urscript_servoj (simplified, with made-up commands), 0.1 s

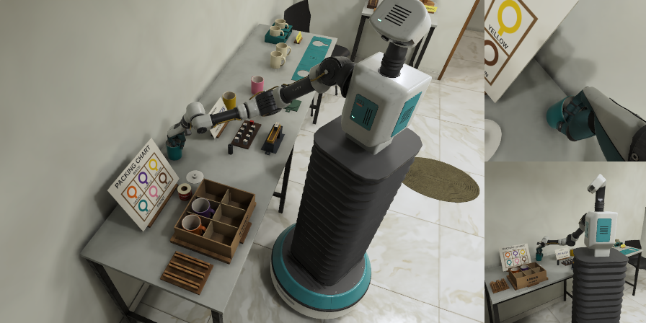R joints 19 42 58 23 -53 29, 456 -641 78, -2 3 -100, 72 -69 -4, 0, tips 16 34 125, 18 49 119, 5 46 113, -10 40 66, -21 39 60. Torso joints 444. Base. Camera 968 449 1227, -44 -53 -73, -78 63 1
servoj([0.3348, 0.7296, 1.0185, 0.4019, -0.9277, 0.5135])
rq_move(255)
set_thumb([0.016, 0.034, 0.125])
set_index([0.018, 0.049, 0.119])
set_middle([0.005, 0.046, 0.113])
set_ring([-0.010, 0.040, 0.066])
set_little([-0.021, 0.039, 0.060])
set_torso([0.444])
set_base([0.000, 0.000, 0.0000])

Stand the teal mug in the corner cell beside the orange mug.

servoj([0.3106, 0.7689, 1.1056, 0.4251, -0.9903, 0.5433])
set_thumb([0.014, 0.068, 0.108])
set_index([0.020, 0.038, 0.113])
set_middle([0.006, 0.039, 0.109])
set_base([0.000, 0.000, -0.0001])
